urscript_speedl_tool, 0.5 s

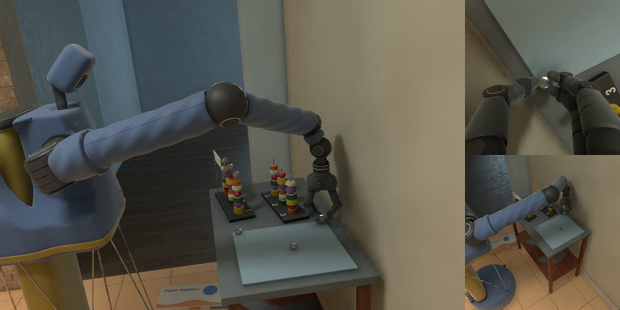R 273 682 1292, 0 100 -1, -88 1 47, 13, tips 0 -18 175, 15 18 177, -15 17 177. Base. Camera 736, -3 31 95, 100 9 0

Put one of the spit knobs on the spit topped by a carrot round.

speedl(in_tool([-0.081, 0.065, -0.183, 0.01, 0.00, -0.34]), a=5)
rq_move(255)
set_thumb([0.000, 0.000, 0.000])
set_index([0.000, 0.000, 0.000])
set_middle([0.000, 0.000, 0.000])
set_base([0.000, 0.000, 0.000])
